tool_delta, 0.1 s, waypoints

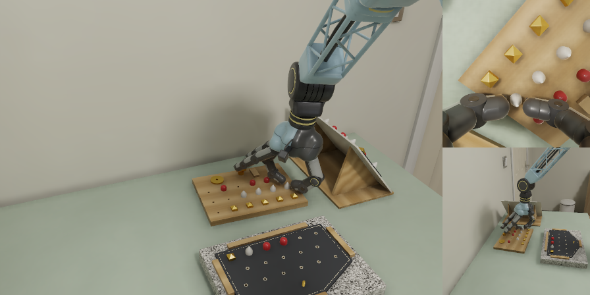R 162 615 846, -9 99 6, -84 -11 53, 14, tips 0 -20 158, 30 125 157, 0 17 160, -30 125 157. Camera 640, 0 52 86, 100 0 0

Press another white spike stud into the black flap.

R500500503500500501488t500505500i500499500m500494500r500499501
